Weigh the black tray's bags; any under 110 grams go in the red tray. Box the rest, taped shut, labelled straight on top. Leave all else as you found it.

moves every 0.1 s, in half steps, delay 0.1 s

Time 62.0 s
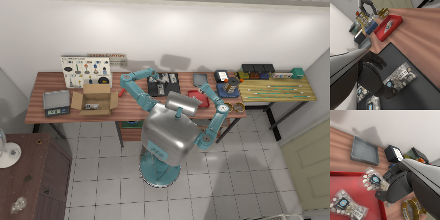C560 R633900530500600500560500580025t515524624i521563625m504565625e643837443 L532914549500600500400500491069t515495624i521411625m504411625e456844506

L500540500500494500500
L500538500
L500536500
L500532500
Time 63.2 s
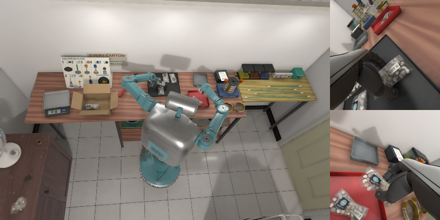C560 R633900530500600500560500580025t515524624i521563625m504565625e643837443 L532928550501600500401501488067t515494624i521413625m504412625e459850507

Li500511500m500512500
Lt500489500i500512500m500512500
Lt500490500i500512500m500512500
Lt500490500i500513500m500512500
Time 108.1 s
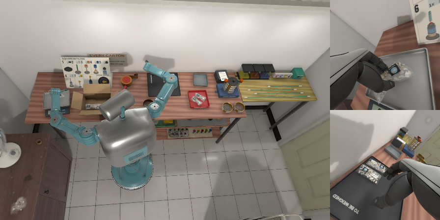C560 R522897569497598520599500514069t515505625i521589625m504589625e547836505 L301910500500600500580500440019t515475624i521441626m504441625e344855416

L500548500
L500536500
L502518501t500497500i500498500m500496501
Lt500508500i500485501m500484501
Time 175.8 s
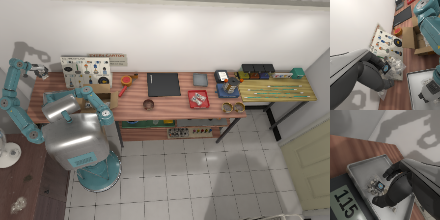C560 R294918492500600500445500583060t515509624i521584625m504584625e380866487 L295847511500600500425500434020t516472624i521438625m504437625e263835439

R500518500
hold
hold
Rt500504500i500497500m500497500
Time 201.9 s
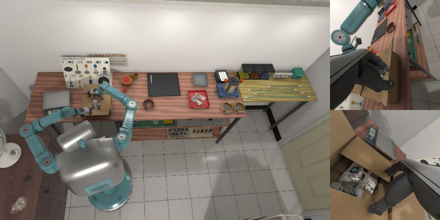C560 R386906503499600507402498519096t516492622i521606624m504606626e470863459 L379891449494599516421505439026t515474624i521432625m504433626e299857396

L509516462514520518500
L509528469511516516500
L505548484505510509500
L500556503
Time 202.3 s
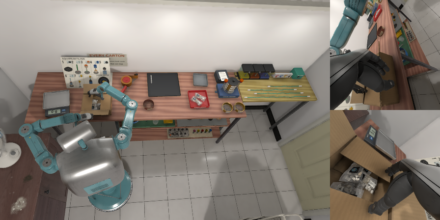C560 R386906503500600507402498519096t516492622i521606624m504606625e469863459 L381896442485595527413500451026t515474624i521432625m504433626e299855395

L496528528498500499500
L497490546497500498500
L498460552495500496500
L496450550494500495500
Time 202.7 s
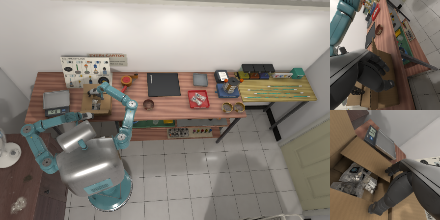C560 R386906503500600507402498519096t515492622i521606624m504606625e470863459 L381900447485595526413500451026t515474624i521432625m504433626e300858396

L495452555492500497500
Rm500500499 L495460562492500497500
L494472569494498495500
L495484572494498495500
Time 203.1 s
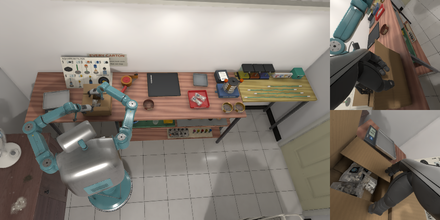C560 R386906503499600508402498519096t515492622i521606624m504606625e470863459 L380890460488597520412500452026t515474624i521432625m504433626e304854400

L495500572495500496500e537496524
L494516569495500496500m499499500
Rt501501501m500500501 L492530565495498496500
Rm501500501 L495544559497498498500m499498500
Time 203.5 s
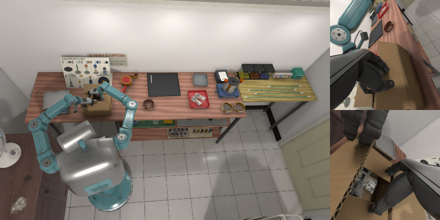C560 R386906503500600508402498519096t515492623i521606624m504607624e469863459 L379890474491598516412500452025t515474624i521432625m504434625e312853405

L496552545496500499500m499497500
L495554532496500499500
L495550519m500495502
Rt501500500m501499501 L497542510498498499500
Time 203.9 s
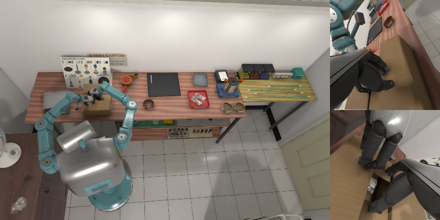C560 R386906504499600508402498519096t516492623i521606624m504607625e470863459 L378900482493599513412500452026t515474624i522433625m503433624e319859408

L499528504i499499501m501500501
L499518502
Lt500499500m500502500
hold
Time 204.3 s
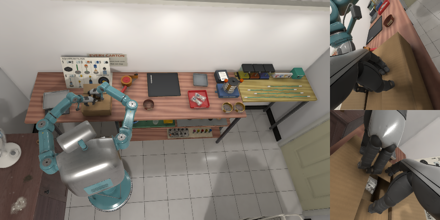C560 R386905503499600508402498519096t516492623i521606624m504607626e470863459 L378902483494599512413501451026t515475624i521435625m504432626e320861408

Li500497501
Lt500498500
Rm501499500 Lt500497500i500496501
Rt502500500
R500498503
R501478506 Li500496501
R501454511m500499500 Li500495501
R502430517t500499500
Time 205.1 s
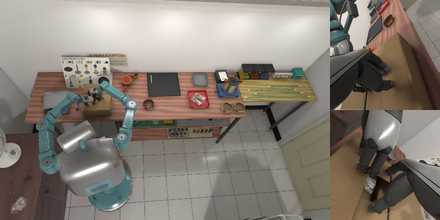C560 R386902504500600507402498519096t517492623i521606624m505606626e469863459 L378902483494599512413501451026t515475625i521434625m504433626e320861408

R503428522496506502500t498511502i500495501m499495500 Lt501497500
R503450525492516504500t498516501i500490501m499490499 Lt501497499
R508474526489524507500t498515501i500488501m500489500 Lt501497499i500494501
R509486527488530509500t499510500i500488500m500488500
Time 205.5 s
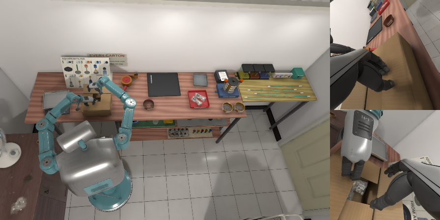C560 R387890508498600504404497526080t516504625i521598625m504599625e467857459 L378902483494599512413501451025t515474624i521434625m504433626e320861408

R509492527487534507500t500508500i500489500m500488500
R509496527487534507500t500502500i500489500m500488500e506490499
R511498529487534507500t500502500i500496500m500495500 Li500493501
R512500530487534510500t500502500i500495500m500495500
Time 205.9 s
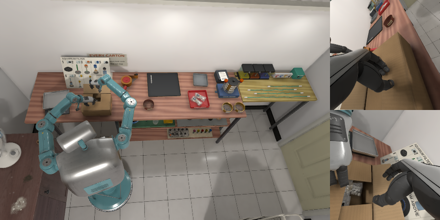C560 R389888513492600495413496549058t515511625i521584626m504584625e467855459 L378902483494599513413501451025t515473624i521434625m504433626e320861408

R512500530487532510500t500502500i500499500m500499500
R512500530485532509500t500499500i500499500m500499500 Li500493502
R511500529485534509500t500501500i500499500m500499500
R509500530487534507500t500505500i500496500m500497500 Lt500499501
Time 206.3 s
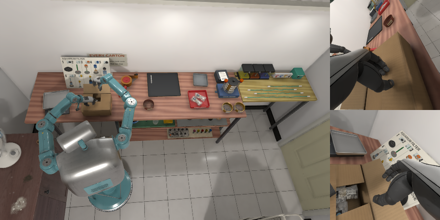C560 R391887518483598488428496569055t515512625i521582626m504582625e468855459 L378902483494599512413501451024t515473624i521433625m504433626e320861408

R512500530487534507500t500500499i500499500m500499500
R511500529487534507500t500504500i500496500m500498500 Lt500500501
R512502530488534509500t500498500i500501500m499500500 Lt500501500
R511502529487532510500m499500500
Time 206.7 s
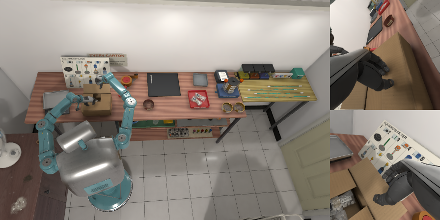C560 R393886524474595484448500585050t515515624i521579626m504580625e467854459 L378902483494599512413501451024t515472625i521433625m504433626e320861408

R510504526485532509500m500501500 Lt500502500i500492502
R510506523485534509500m501500500 Lt500502500
R507518521489530507500
R507542521492520504500e500508497 Lt500502500
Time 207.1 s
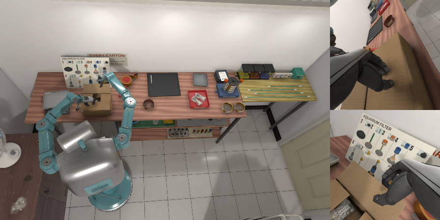C560 R395887528463591482470507595052t515513625i521580626m504580625e466854460 L378902483494599513413501451024t515473624i521434625m504433626e320861408

R505552509496508502500 Li500491501
R504544485
R504522462503500500500 Li500490501
R505482451504500501500
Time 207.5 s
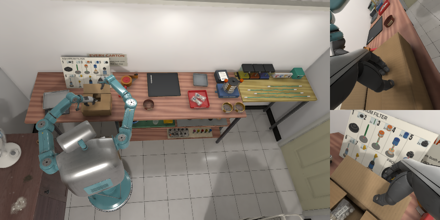C560 R395896527461590482475508597052t515513625i521580626m504580625e468857459 L378902483495599513413501451025t515473624i521434625m504433626e320861408

R506458444506500502500 Lt500502501
R505458435508500503500
R505474428508500503500i500498500 Li500491502
R505492422506500502500i500496500
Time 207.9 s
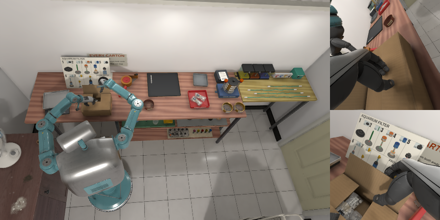C560 R397888515460591488476502597054t515513625i521583626m504580625e481856457 L378902483494599512413501451026t516473624i521432625m504433626e320861408

R505512422
R504530427500498500500i500495500 Lt499503501
R503546437i500496499e528510486
R502556451m499498500 Lt499503500i500493501
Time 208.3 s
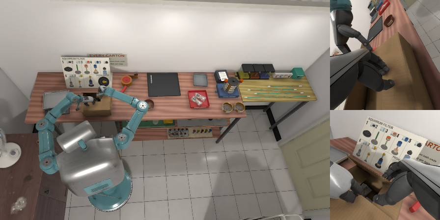C560 R398891499459591491476499597053t515513625i521580626m505582625e491857453 L378902483494599513413501451026t516473625i521432626m504433626e320861408

R500560467i500499500
R499556482i500502501m499496500 Li501494501
R499544492 Lt499503500
Rm500495500
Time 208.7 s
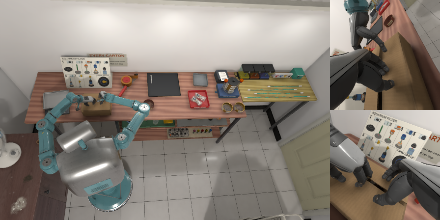C560 R398900493459591491476499597053t515513625i521579626m504583625e494860451 L378902483494599513413501451026t516474624i521432625m504433626e320861408

R500512500
Rm500495500
Lt499502501i501494502
R499506502 L497518500
R500490503m499497500 L497504500
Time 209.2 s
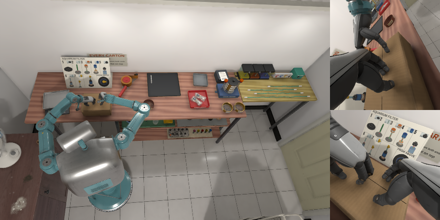C560 R398902492459591491476499597052t515513625i521580626m504580625e495861451 L378902483495599513413502451027t515474624i521432625m504433626e320861408

R499468504 L498488499t499501500i500494501
R499438504 L500458500t500499500i500496501
R501418498t500502500i500497500m500496500 L502430497i500497500m500499500
R506424479501492496500t500505500i500495500 L507424485500496500500t501505499i500493499m500493499e492454497
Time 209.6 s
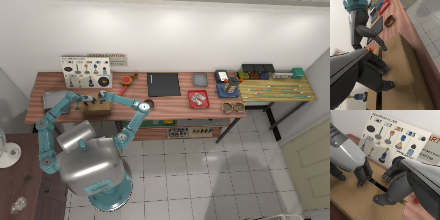C560 R398895492459591490476500597051t515513625i521580626m504578625e494859451 L378898483494599512413500451030t514476625i522428627m504433626e320859409

R515446458503484490500m501498500 L512436471500490500500t501511500i500491499m500486500e482454491
R523474437504478485500m500499500 L518464454499484502500t500516500i499489499m500483500
R530498422506472482500t500501500m500501500 L525492438497480500500t500518500i499487499m500483500
R533522419508470481500t500501500e537494478 L523504442498482499500t500518499i500485499m500483500
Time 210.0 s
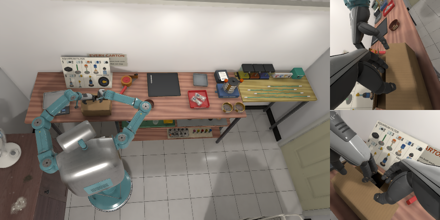C560 R401883484466593488466500594043t515518625i521575626m504575625e497853450 L380885477492599512416500445050t515485625i521419626m504420625e317850407

R532536423509468482500e536498477 L515504458498486499500t500516500i500485500m500485500
R529546426509468482500 L509502479498492499500i500490500
R530552432508470483500 L506502492
R525544446508476486500 L501502498
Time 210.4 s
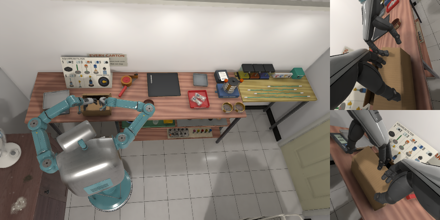C560 R409889467481598489446499584042t515518625i521575626m504576625e504853445 L384886468492599510422500437089t515506625i521400626m504402625e313849405

R518532461506482489500
R509518479
R503508492
hold
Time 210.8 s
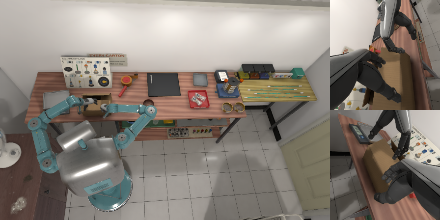C560 R413897459490599492435500576042t515518625i521575626m504576625e508855443 L384886468492599510422500437091t515506625i521400626m504400625e313849405

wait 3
R499500502
hold
R499500502
hold
hold
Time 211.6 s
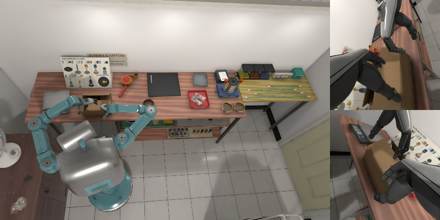C560 R413897459490599491435500576042t515518625i521575626m504576625e508855443 L384886468492599510422500437091t515506625i521400626m504400625e313849405

hold
R500494500 L500494500
R501482498e500498497 L500480500e507504498
R501466498e499490494 L501466498e511500496
R501456498502500501500e498482493 L501456498e515488494
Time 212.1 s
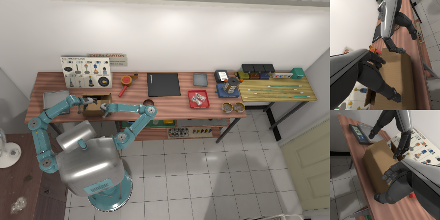C560 R413894459490599491435500576042t515518625i521575626m504576625e507855443 L384883468492599510422500437091t515506625i521400626m504400625e313850405

R501448498e496478495 L501448498502500501500e515480494
R500452500e496476495 L500452500e513476493
R500458500e496472495 L500460500e513472493
R499460502e496470495 L500460500e512470491
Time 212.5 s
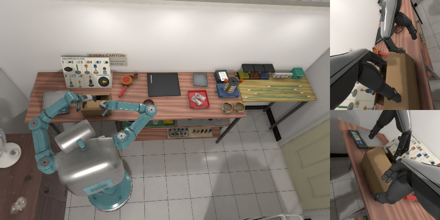C560 R414885459490599492435500576042t515518625i521575626m504576625e507850441 L384874468492599510422500437091t515506625i521400626m504400625e316846404

R500460500e496470495 L500458500e511470493
R500462500e496472495 L499464502e511472493
R500462500e496472495 L499462502e511470493
R500460500e496470495 L500460500e511470493
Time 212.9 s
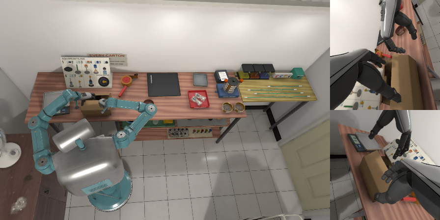C560 R413875459490599492435500576042t515518625i521575626m504576625e506844440 L384864468492599510422500437091t515506625i521400626m504400625e319839402

R500462500e496470495 L500462500e512470494
R500462500e496470495 L500462500e512470494
R499458502e495472496 L500460500e512468494
R499460502e494474495 L500460500e512470494
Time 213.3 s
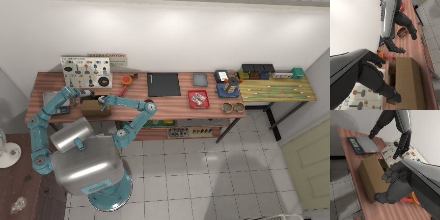C560 R413866459490599492435500576042t515518625i521575626m504576625e506837439 L384856468492599510422500437091t515506625i521400626m504400625e321833401

R500464500e495474494 L499464502498500499500e514472495
R502472501e496478492 L500470503e512478494
R500484500e495492496 L500484500e511492496
R499494502e494504498 Le508504499
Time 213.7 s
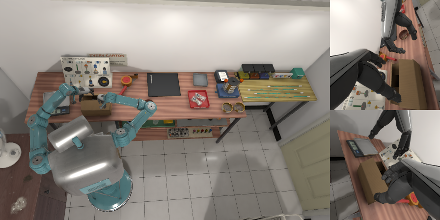C560 R413860459490599492435500576042t515518625i521575626m504576625e505832437 L384849468492599510422500437091t515506625i521400626m504400625e324827400

hold
L500498503
hold
hold
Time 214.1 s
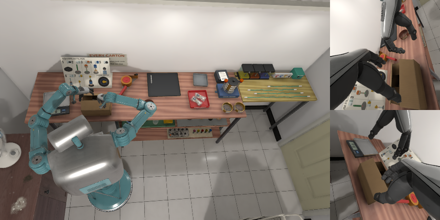C560 R413859459490599492435500576042t515518625i521575626m504576625e504833437 L384849468492599510422500437091t515506625i521400626m504400625e325828400

hold
B505497500
B515490500
R502502504498500499500 B526482500
B536475501
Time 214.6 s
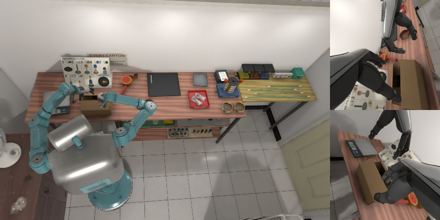C560 R414859461490599492435499576042t515518625i521575626m504576625e505832440 L384848470492599510422500437091t515506625i521400626m504400625e326827403

B543471501
B547468501
B548467501
B545469501
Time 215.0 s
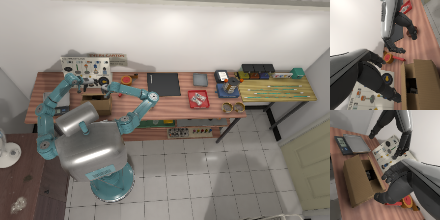C560 R418859484490599491435500576042t515518625i521575626m504576625e509832462 L389848493492599510423500437091t515506625i521400626m504400625e330827425

B539473500
B531478500
B522485500
L499498494 B510493500
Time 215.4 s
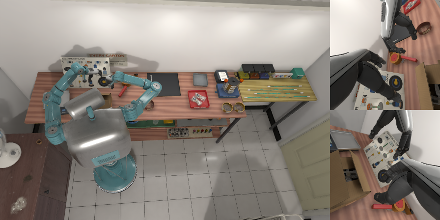C560 R423859506490599491435500576042t515518625i521575626m504576625e514832484 L394849515492599509423500437091t515506625i521400626m504400625e335827446

hold
hold
hold
hold
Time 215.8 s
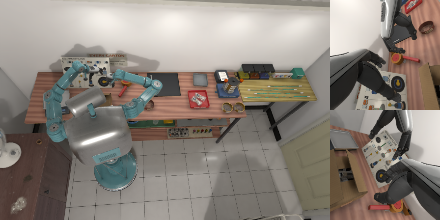C560 R424859508490599491435500576042t515518625i521575626m504576625e514832487 L394848517492599510423500437091t515506625i521400626m504400625e335827449

hold
hold
hold
R505516509502496497500 L503514492500498500500
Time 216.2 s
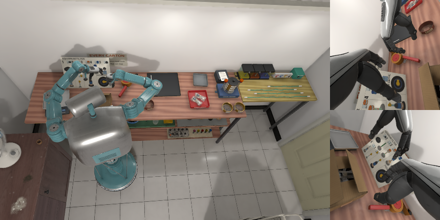C560 R424859508490599491435500576042t515518625i521575626m504576625e514832487 L394849517492599510423500437091t515506625i521400626m504400625e335828449

R513536523505490496500 L507532488500496500500
R521558534509482495500 L510552477500492500500
R528572542512478491500 L515564468500488500500
R532582547513474490500 L517576462498488499500
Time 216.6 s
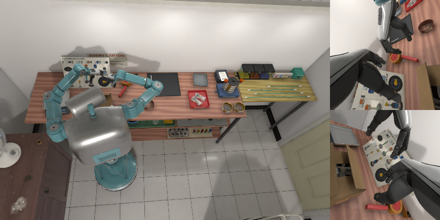C560 R426866513493600494430499571042t515518625i521575626m504576625e517834485 L395855515492599510425500434091t515506625i521400626m504400625e334832447

R532586550516474489500 L517580462498488499500
R532588553516474489500 L515578464498488499500
R534586551516474489500 L516570467498488499500
R533584549515474491500 L511554476500492500500
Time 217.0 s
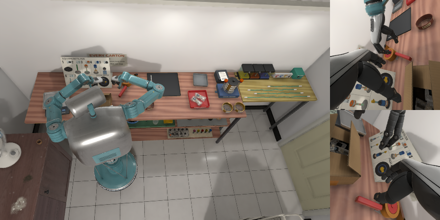C560 R433884524501600504417499556042t515518625i521575626m504576625e520838481 L399871507492599508431500428091t515506625i521400626m504400625e332843443

R530578546515476491500 L508536483500494500500
R523560536512482491500 L503520490
R514540524508488493500 L501506496
R507522513504492498500
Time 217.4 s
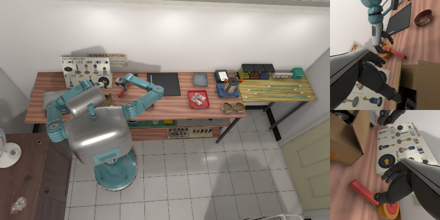C560 R439900533506599514409500542042t515518625i521575626m504576625e519841480 L401880503492599508435500424091t515506625i521400626m504400625e332849440

hold
R500500500500500500500
hold
hold
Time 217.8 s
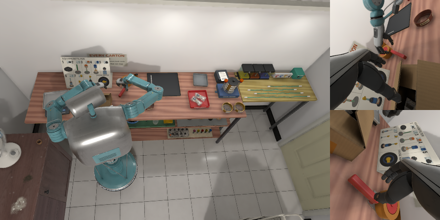C560 R440903535506598516408500539042t515518625i521575626m504576625e519842480 L401880503492599507435500424091t515506625i521400626m504400625e332849440

hold
hold
R501498498 L501500498
hold
R501500498
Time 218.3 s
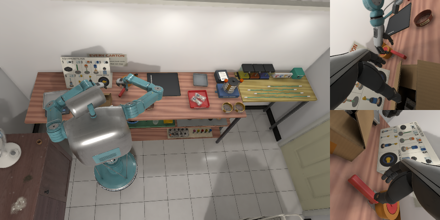C560 R440903535507598516408500539042t515518625i521575626m504576625e519842480 L401880502492599507435500424091t515506625i521400626m504400625e332849440

hold
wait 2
R500514500
R499532502500502500500
R500550503500504500500
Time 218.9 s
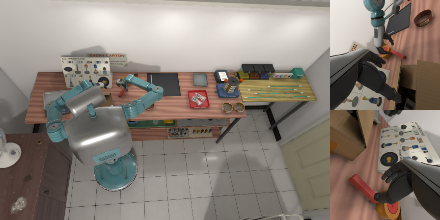C560 R440905535507598516408500539042t515518625i521575626m504576625e519842480 L401880502492599507435500424091t515506625i521400626m504400625e332849440

R502556504500504500500
R502554504e487516500
R502544504500502500500e489512501
R501538506 L500500500
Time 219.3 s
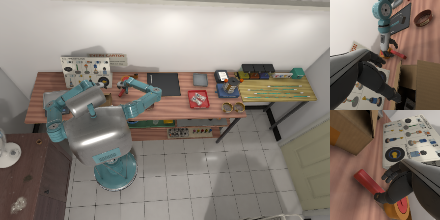C560 R441916536507599516409500541042t515518625i521575626m504576625e516847480 L401879502492599507435500424091t515506625i521400626m504400625e332849440

R504538505
R504534505
R502530504
R500518503
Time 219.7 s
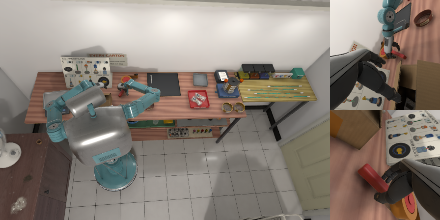C560 R441923537507599515409500541042t515518625i521575626m504576625e514850480 L401880502492599507435500424091t515506625i521400626m504400625e332849440

hold
hold
Rt500503500i500495500m500497500
Rt500509500i500490500m500492500
Rt500512500i500488500m500488500
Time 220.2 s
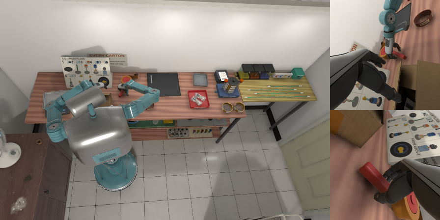C560 R441925537507599516409500541042t515518625i521575626m504576625e513851480 L401880502492599507435500424091t515506625i521400626m504400625e332849440

Rt500510500i500493500m500490500
Rt500504500i500496500m500495500
Rt500501499i500496499m500500499
Rt501509497i500491497m500498498
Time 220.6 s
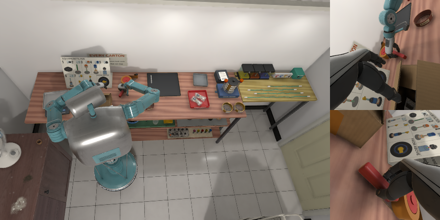C560 R441925537507599516409500541021t515529625i521563626m504564625e513851480 L401880502492599507435500424091t515506625i521400626m504400625e332849440

Rt501516495i499488496m500496498
Rt502519494i499487496m500495499
Rt502521493i499486495m500495498
Rt502520493
Rt501519494m501494498
